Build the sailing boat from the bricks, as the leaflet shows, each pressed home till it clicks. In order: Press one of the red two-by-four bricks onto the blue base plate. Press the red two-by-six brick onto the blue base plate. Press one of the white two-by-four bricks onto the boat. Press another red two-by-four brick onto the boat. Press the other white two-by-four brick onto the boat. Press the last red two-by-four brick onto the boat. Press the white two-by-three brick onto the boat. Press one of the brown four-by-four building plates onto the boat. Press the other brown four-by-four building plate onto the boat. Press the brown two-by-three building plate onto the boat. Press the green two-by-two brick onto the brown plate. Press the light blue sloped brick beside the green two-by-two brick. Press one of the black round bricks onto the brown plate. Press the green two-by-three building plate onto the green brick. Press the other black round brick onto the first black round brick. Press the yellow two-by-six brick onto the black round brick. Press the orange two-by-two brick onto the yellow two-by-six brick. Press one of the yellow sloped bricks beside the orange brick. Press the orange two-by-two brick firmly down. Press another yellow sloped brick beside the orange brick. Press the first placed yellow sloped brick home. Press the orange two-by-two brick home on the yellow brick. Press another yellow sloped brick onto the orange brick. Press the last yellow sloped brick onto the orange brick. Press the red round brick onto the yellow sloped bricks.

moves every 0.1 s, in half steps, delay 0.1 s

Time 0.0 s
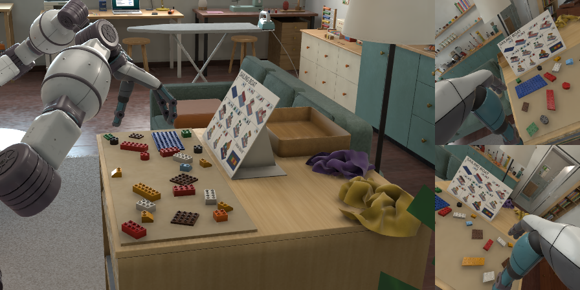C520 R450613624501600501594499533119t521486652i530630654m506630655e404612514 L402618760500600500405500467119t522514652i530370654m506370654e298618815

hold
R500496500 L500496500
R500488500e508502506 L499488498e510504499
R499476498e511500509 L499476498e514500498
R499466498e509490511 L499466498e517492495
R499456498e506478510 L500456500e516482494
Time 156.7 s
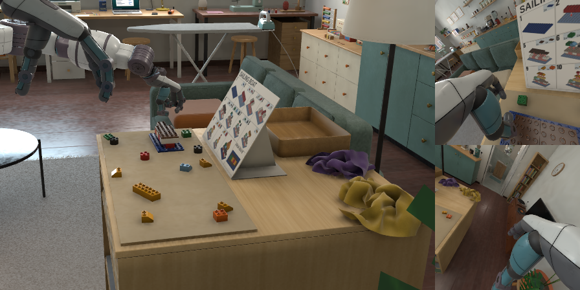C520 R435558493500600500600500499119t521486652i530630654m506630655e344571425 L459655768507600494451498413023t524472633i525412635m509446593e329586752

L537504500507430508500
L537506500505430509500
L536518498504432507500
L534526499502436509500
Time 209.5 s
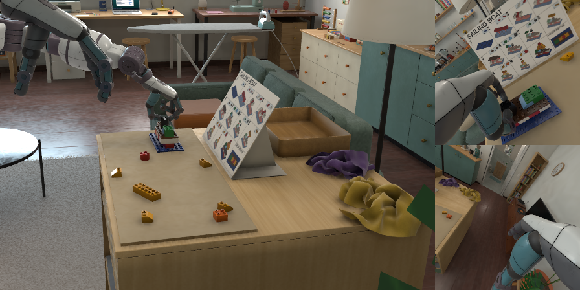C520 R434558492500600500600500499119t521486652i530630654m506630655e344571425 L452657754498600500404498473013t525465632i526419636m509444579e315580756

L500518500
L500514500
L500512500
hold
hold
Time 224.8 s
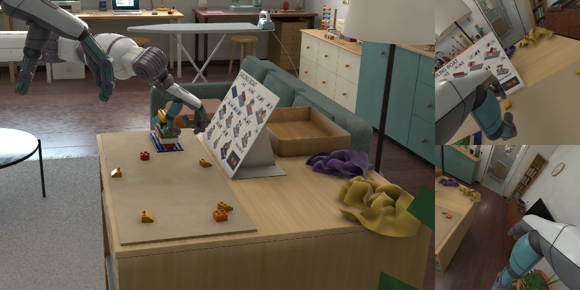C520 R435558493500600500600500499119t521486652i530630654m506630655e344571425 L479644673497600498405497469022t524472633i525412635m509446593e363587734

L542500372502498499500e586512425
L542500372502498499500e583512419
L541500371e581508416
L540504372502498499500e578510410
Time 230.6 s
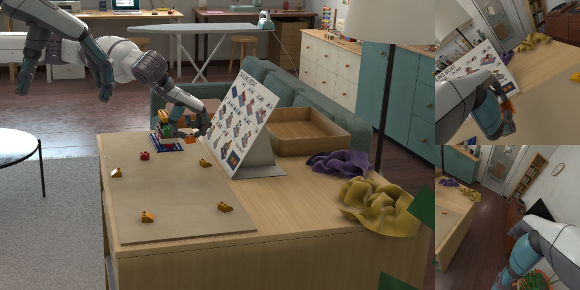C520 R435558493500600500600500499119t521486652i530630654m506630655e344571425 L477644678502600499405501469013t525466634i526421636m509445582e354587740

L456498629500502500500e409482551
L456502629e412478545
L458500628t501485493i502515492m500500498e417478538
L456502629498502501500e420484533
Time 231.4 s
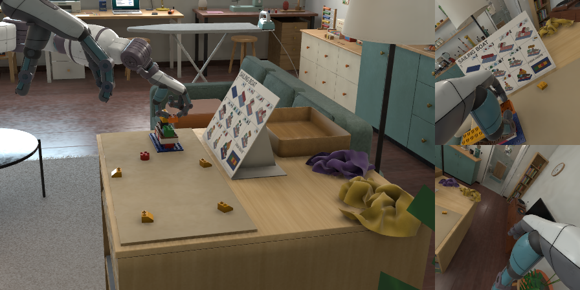C520 R435558493500600500600500499119t521486652i530630654m506630655e344571425 L460644729501600499404501471013t524466634i526421636m509445579e321579755

L460498612500502500500
L467500593
L479500564
L488500537
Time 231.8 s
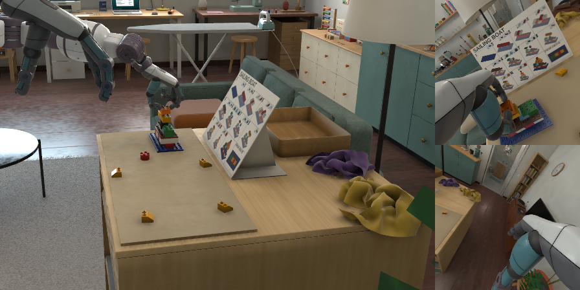C520 R434558493500600500600500499119t521486652i530630654m506630655e344571425 L453644750502600499404501472013t524466634i526421636m509445579e312577757

L496500517
hold
hold
hold
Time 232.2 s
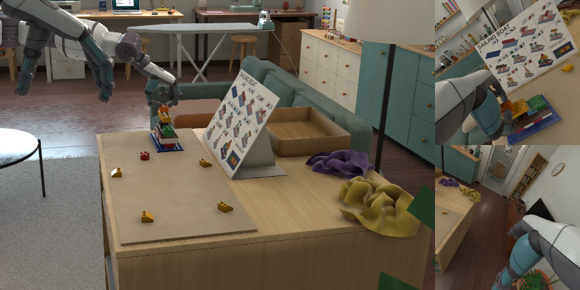C520 R435558493500600500600500499119t521486652i530630654m506630655e344571425 L452644754502600499404501472013t524466634i526421636m509445579e311577757

L501504502499500498500
L504508505
L504510505499500498500
L503510503499500498500
L501510502
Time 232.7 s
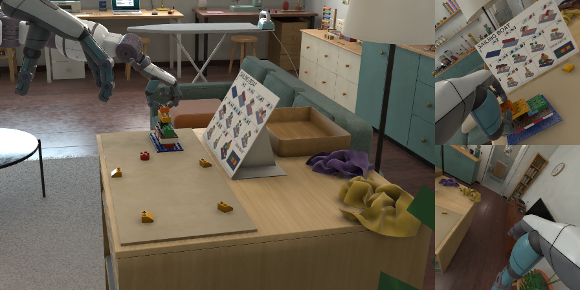C520 R435558493500600500600500499119t521486652i530630654m506630655e344571425 L453645754502600498404502472013t524466634i526421636m509445579e312578757

L500508500
L500510500
hold
hold
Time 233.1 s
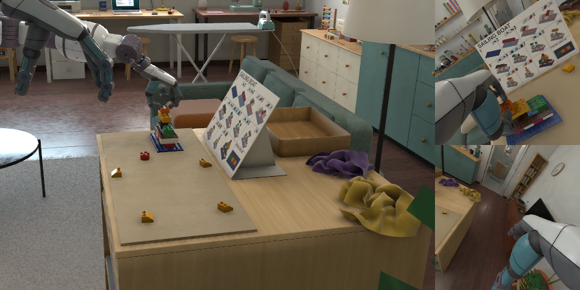C520 R434558492500600500600500499119t521486652i530630654m506630655e344571425 L453645754503600498404502472013t524466633i526420636m509445579e312578757

hold
hold
L500504500500498500500
L499500498498496501500
L499500496
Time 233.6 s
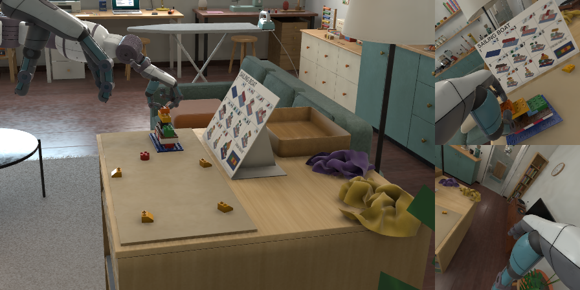C520 R435558492500600500600500499119t521486652i530630654m506630655e344571425 L453645754503600497404502471013t524466633i526420636m509445579e312578757

L500500494
hold
L502500499
hold
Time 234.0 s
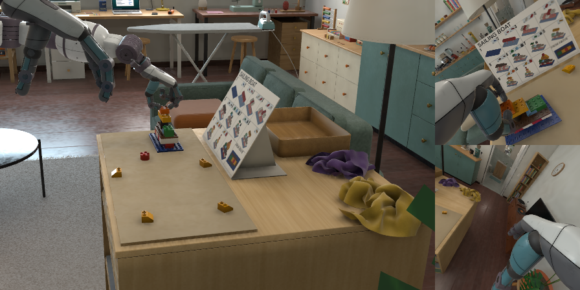C520 R435558493500600500600500499119t521486652i530630654m506630655e344571425 L453645754502600497404501470013t524466634i526420636m509445579e312578757

L500502500
L498502501
hold
hold
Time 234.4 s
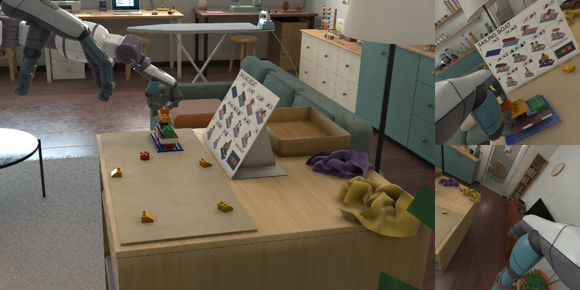C520 R435558493500600500600500499119t521486652i530630654m506630655e344571425 L453646754502600497404501470013t524466634i526420636m509445579e312578757

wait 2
L500502500
L500504500
L500508500
L500512500
L498518501
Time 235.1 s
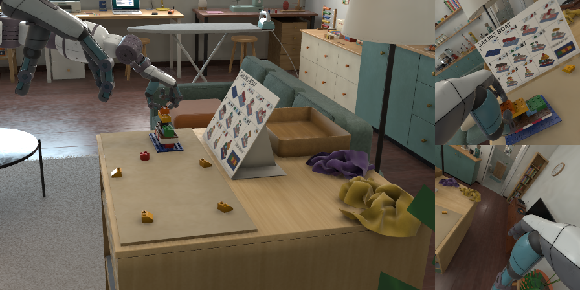C520 R434558492500600500600500499119t521486652i530630654m506630655e344571425 L453646754503600497405502470013t524466634i526420636m509445579e312578757

L497522503
L497524503
hold
hold
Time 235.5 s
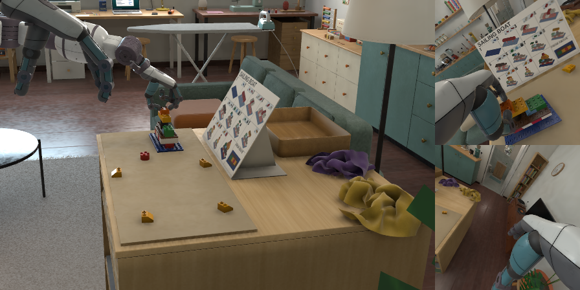C520 R434558492500600500600500499119t521486652i530630654m506630655e344571425 L453647754503600497404502470013t524465633i526419636m509445579e312578757

L498514501
L498508501
L500506500
hold
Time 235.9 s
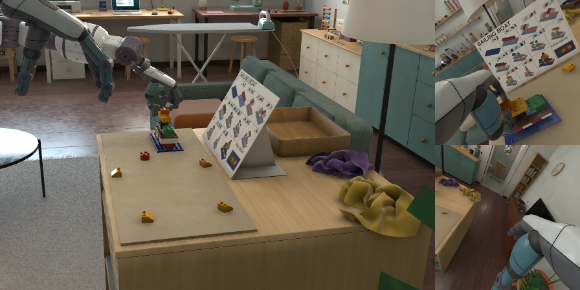C520 R435558492500600500600500499119t521486652i530630654m506630655e344571425 L453647754503600497404502470013t524465633i526420636m509445579e312578757

hold
hold
hold
hold
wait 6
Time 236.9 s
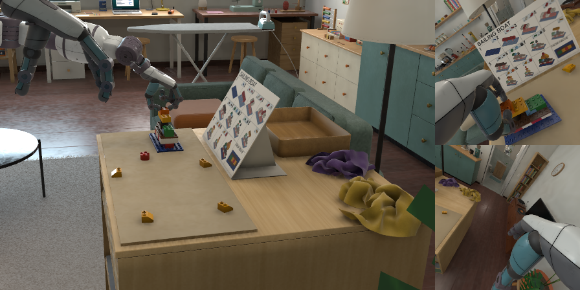C520 R435558492500600500600500499119t521486652i530630654m506630655e344571425 L453647754502600497405501470012t524465633i526421635m509445579e312578757

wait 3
Lt501488495i502513494m500500499
L500504500t501495498i501506498
Lt500501500i500501500m500500501
L500502500i500499500m500500501
L500498500t500501500
L499492498t500501500i500499500
L499478498500502500500t500503500i500498500
L496464493500504500500t500506501i499493500m500501502
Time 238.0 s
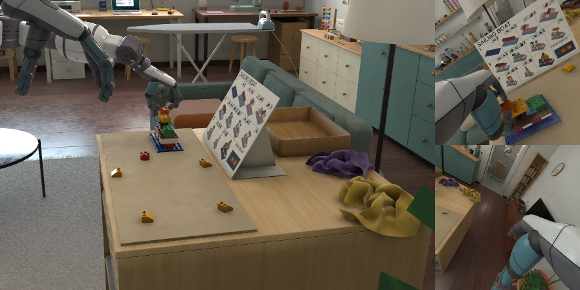C520 R435558493500600500600500499119t521486652i530630654m506630655e344571425 L452645754502600497404501471015t524467633i526419635m509445580e311578757

L492460478500514500500t500505500i499493500m500501507
L484468458501526502500t500502500m500500507
L475482432501542502500m500500508
L466494410501554502500m500500506
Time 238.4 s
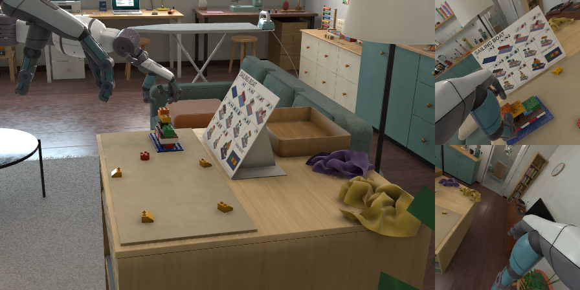C520 R435558493500600500600500499119t521486652i530630654m506630655e344571425 L449639746502600498401501487022t524472633i525412635m509445588e308576757

L459500392500564500500m500500505
L456500387498568501500
L457502384498570501500
L457504384500570503500
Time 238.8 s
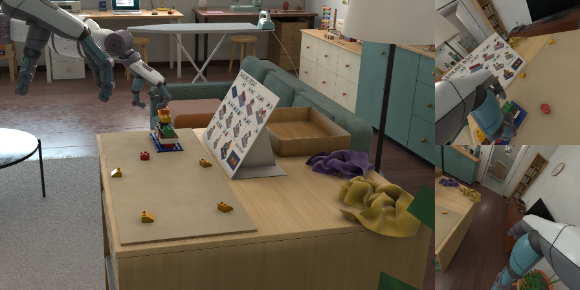C520 R435558493500600500600500499119t521486652i530630654m506630655e344571425 L441638724501600499405501531022t524472633i525412635m509445592e305575758

L455506382500570503500
L457512381498570501500
L457530381498570501500e534508497
L457550384500570503500
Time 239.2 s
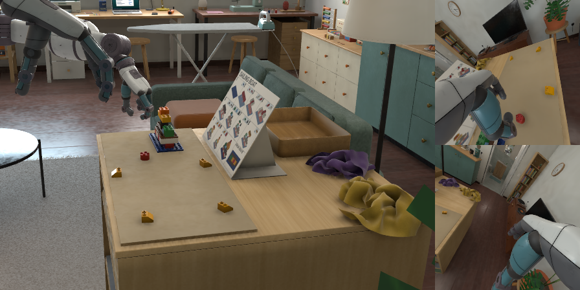C520 R435558493500600500600500499119t521486652i530630654m506630655e344571425 L432641701501600500430501572022t524472633i525412635m509445592e309576757

L458572385500570503500
L458590391500566503500
L464586404498558501500
L471570424498546501500
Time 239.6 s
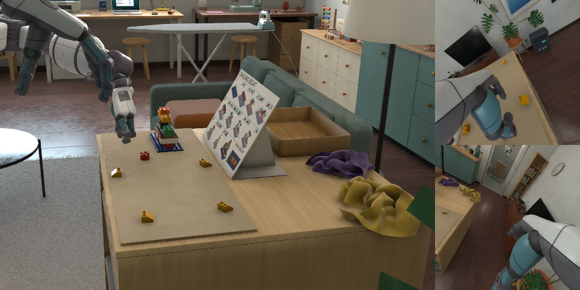C520 R435558493500600500600500499119t521486652i530630654m506630655e344571425 L424656680501600501468500595022t524472633i525412635m509445592e319582755

L482546452498528501500
L490526477498514501500
L496510493
hold
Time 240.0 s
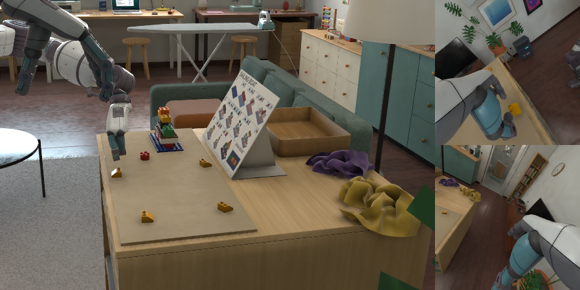C520 R435558493500600500600500499119t521486652i530630654m506630655e344571425 L421662673501600500482500598022t524472633i525412635m509445592e324585754

hold
hold
L500506497
L499512496
L498526489
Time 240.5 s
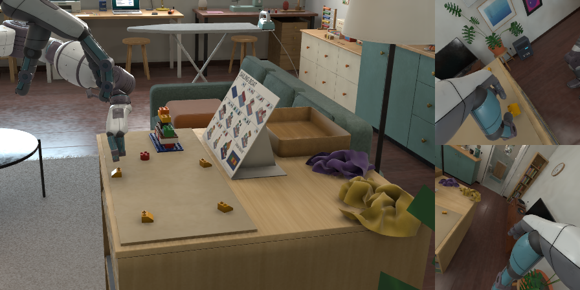C520 R435558493500600500600500499119t521486652i530630654m506630655e344571425 L421664673500600500481500598022t524472633i525412635m509445592e324585753

L497538484501502502500
L497548484
L498546491e510508496
L499534498
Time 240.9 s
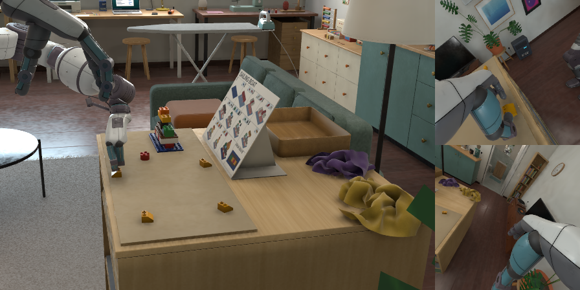C520 R435558493500600500600500499119t521486652i530630654m506630655e344571425 L420672670499600500482500598022t524472633i525412635m509445592e327588752

L501518502
L500508500
hold
hold
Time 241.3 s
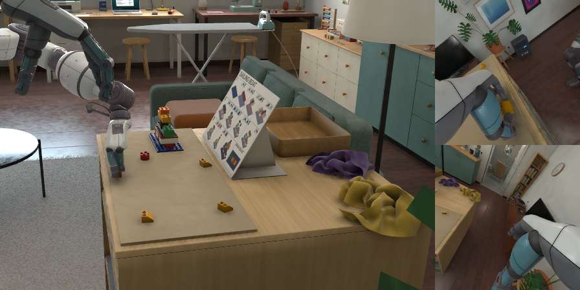C520 R435558493500600500600500499119t521486652i530630654m506630655e344571425 L420675671500600500482500598022t524472633i525412635m509445592e327588752

hold
Lt500496500i500504500
L501500502t500493500i501507500
Lt500490500i501510500
Lt500491500i501505500
L500496500t500502500i500500499
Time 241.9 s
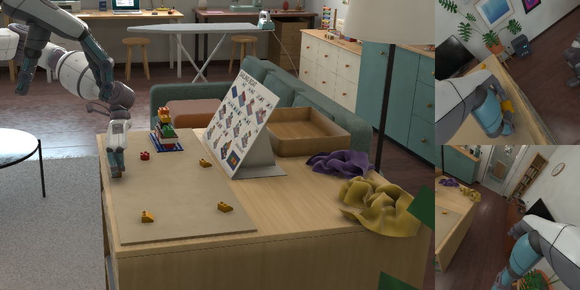C520 R435558493500600500600500499119t521486652i530630654m506630655e344571425 L421674671500600500482500598013t524465634i526419636m509445592e327588752

L501486502500498500500t501499497i501506497m500500498
L506464513500490500500t501494495i502511494m500501496
L512438529500480500500t501488495i502514494
L523418554499464498500t500492496i501509496m500500496
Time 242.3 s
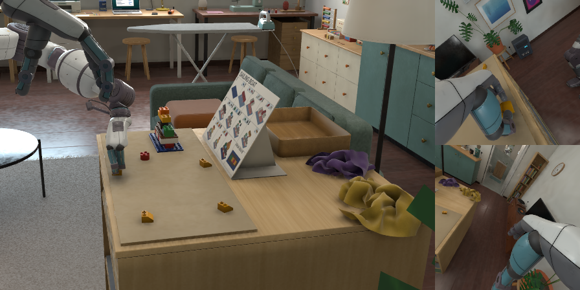C520 R435558493500600500600500499119t521486652i530630654m506630655e344571425 L422670672500600500478500598013t525466633i526420635m509446590e325586753

L535406576499452498500t500496498i501505498m500500496
L545400596500440500500m500500496
L548402607500432500500t500495497i501506497m500500496
L551414610499428498500t500494497i501508497m500500496
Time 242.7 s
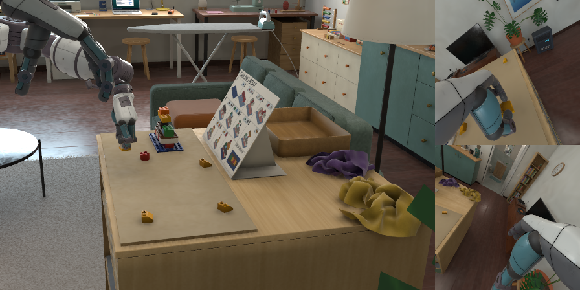C520 R434558493500600500600500499119t521486652i530630654m506630655e344571425 L429651688500600500446500584013t525466633i526420635m509446585e314579756

L551432610499428498500t500492496i501509496m500500496
L551458610502430499500t500491495i502511495m500500497
L551478610502430499500t500489495i502512494m500499498
L549494611502430499500i502513494m500499498
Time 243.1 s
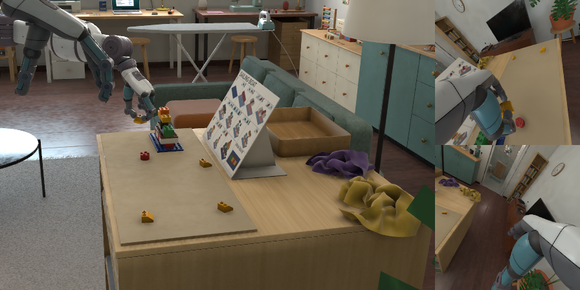C520 R435558493500600500600500499119t521486652i530630654m506630655e344571425 L439639710500600499413500548013t525466633i526420635m509446580e309576757

L551500610502428499500t501485494i503516493m500499499
L550502608503430497500m500499499
L548502604503434497500
L541502589503442497500e524498497
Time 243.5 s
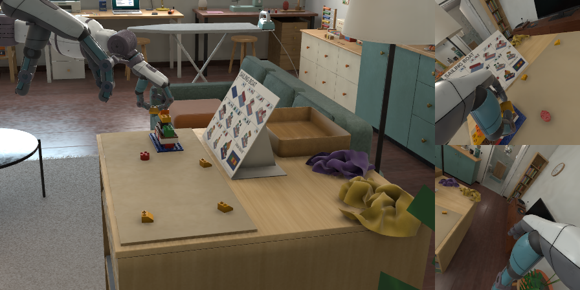C520 R435558493500600500600500499119t521486652i530630654m506630655e344571425 L448638729500600498400500508013t525466634i526420635m509444579e310577757

L534502569503454497500e523498496
L524500546504470499500
L511502525504484499500
L504504507503494500500
